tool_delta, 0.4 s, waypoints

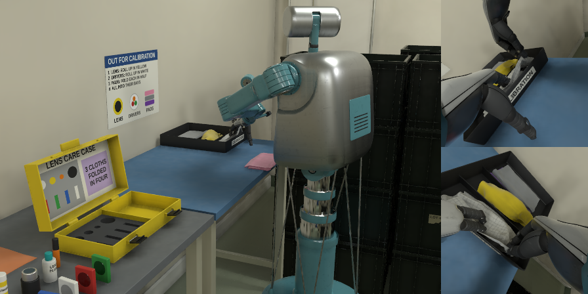R 103 558 2498, 32 94 -13, -86 34 38, 0, tips 13 43 125, 21 50 126, 4 49 125. L 107 602 2381, 3 98 19, 68 12 -72, 96, tips 16 12 123, 21 -106 124, 4 -106 126. Base. Camera 1462, 0 26 97, 100 -1 0

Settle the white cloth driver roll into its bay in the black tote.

R501499501t503512496i499492497m500497499 L493504499501499500500t500500500i500501501m500500500 B500500500
